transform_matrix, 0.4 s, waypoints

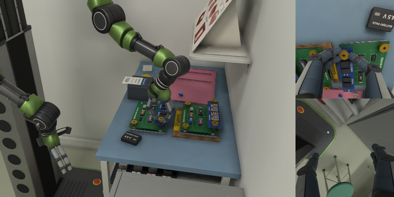R 147 -205 722, 26 -13 -96, 70 -65 28, 126, tips 0 -75 146, 12 74 147, -12 74 147. L 519 -43 873, 9 -3 -100, -97 21 -9, 15, tips 0 17 145, 12 -16 146, -12 -16 146. Base. Camera 601 -959 1503, -13 85 -51, 99 15 2
right matrix: 0.662 0.705 0.256 0.147 0.746 -0.653 -0.131 -0.205 0.075 0.278 -0.958 0.722; gripper: 0.126; thumb: 0.000 -0.075 0.146; index: 0.012 0.074 0.147; middle: -0.012 0.074 0.147
left matrix: -0.210 -0.974 0.085 0.519 -0.978 0.208 -0.025 -0.043 0.007 -0.088 -0.996 0.873; gripper: 0.015; thumb: 0.000 0.017 0.145; index: 0.012 -0.016 0.146; middle: -0.012 -0.016 0.146
base: 0.000 0.000 0.000

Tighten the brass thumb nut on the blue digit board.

right matrix: 0.662 0.705 0.257 0.147 0.746 -0.653 -0.130 -0.205 0.076 0.278 -0.958 0.723
left matrix: -0.906 -0.421 0.035 0.521 -0.423 0.903 -0.079 -0.042 0.002 -0.086 -0.996 0.873; gripper: 0.000; thumb: 0.000 0.006 0.141; index: 0.012 -0.009 0.144; middle: -0.012 -0.009 0.144
